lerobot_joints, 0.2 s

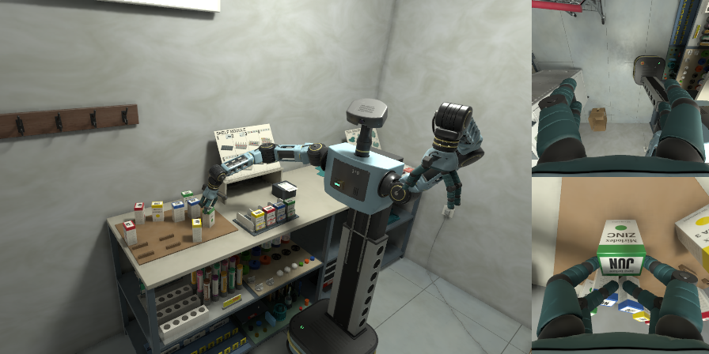R joints 64 68 -74 71 -113 71 155, 524 -555 112, 16 -27 -95, 85 52 0, 49, tips 18 -31 130, 19 34 131, -19 10 125, -19 -10 125. L joints 6 143 8 72 -39 115 -95, 342 438 581, 0 0 -100, 0 -100 0, 112, tips 19 66 131, 19 -66 131, -19 -66 131, -19 66 131. Torso joints 793. Base. Camera 1239 787 969, -58 -71 -40, -79 61 6
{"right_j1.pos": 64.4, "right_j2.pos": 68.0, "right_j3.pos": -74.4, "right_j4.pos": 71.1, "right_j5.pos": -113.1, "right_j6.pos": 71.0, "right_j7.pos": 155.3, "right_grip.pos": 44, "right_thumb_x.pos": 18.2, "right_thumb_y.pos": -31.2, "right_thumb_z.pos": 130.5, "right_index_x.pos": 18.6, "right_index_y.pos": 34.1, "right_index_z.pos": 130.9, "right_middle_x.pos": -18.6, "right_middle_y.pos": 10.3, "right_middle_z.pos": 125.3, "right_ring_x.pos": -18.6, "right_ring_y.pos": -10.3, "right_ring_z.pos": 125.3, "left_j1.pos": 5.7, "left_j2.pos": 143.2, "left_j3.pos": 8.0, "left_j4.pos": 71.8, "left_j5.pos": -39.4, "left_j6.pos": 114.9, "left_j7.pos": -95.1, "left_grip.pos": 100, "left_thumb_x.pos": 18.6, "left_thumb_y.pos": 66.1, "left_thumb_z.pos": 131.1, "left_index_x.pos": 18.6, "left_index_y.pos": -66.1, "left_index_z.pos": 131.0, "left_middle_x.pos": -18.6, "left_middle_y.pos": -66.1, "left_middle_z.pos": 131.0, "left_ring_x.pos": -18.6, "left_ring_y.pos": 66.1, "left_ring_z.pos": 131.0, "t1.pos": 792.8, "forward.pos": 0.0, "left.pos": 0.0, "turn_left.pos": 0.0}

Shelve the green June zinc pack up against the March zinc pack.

{"right_j1.pos": 64.8, "right_j2.pos": 68.4, "right_j3.pos": -74.2, "right_j4.pos": 71.7, "right_j5.pos": -113.1, "right_j6.pos": 71.7, "right_j7.pos": 155.3, "right_grip.pos": 31, "right_thumb_x.pos": 18.2, "right_thumb_y.pos": -13.1, "right_thumb_z.pos": 126.7, "right_index_x.pos": 18.6, "right_index_y.pos": 6.3, "right_index_z.pos": 124.0, "right_middle_x.pos": -18.6, "right_middle_y.pos": 8.8, "right_middle_z.pos": 125.7, "right_ring_x.pos": -18.6, "right_ring_y.pos": -8.8, "right_ring_z.pos": 125.7, "left_j1.pos": 5.6, "left_j2.pos": 143.2, "left_j3.pos": 8.0, "left_j4.pos": 71.7, "left_j5.pos": -39.4, "left_j6.pos": 114.9, "left_j7.pos": -95.1, "left_grip.pos": 100, "left_thumb_x.pos": 18.6, "left_thumb_y.pos": 66.1, "left_thumb_z.pos": 131.1, "left_index_x.pos": 18.6, "left_index_y.pos": -66.1, "left_index_z.pos": 131.0, "left_middle_x.pos": -18.6, "left_middle_y.pos": -66.1, "left_middle_z.pos": 131.0, "left_ring_x.pos": -18.6, "left_ring_y.pos": 66.1, "left_ring_z.pos": 131.0, "t1.pos": 792.8, "forward.pos": 0.1, "left.pos": 0.0, "turn_left.pos": 0.0}
